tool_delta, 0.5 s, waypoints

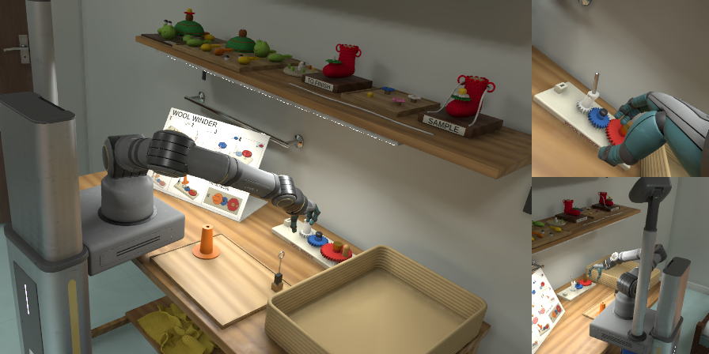R 172 680 1219, 4 96 26, 75 -20 63, 46, tips 13 10 104, 20 69 105, 5 68 105. Base. Camera 811, 4 41 91, 99 -10 0

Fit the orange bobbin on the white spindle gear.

R632341484533538453501t500500501i500500500m500500500 B500500500
